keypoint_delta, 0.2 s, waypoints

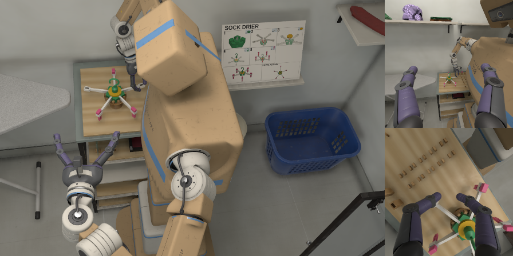R -90 1415 1198, 27 95 -15, -47 -1 -88, 30, tips 0 -24 146, 0 23 147. L -182 896 577, -7 7 100, 100 -6 7, 126, tips 0 75 146, 0 -74 147. Base. Camera 1567, 8 82 57, 100 -9 0

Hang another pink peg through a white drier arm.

R515501543501499519511499504t500500500i500500500 L500500500500500500500500500
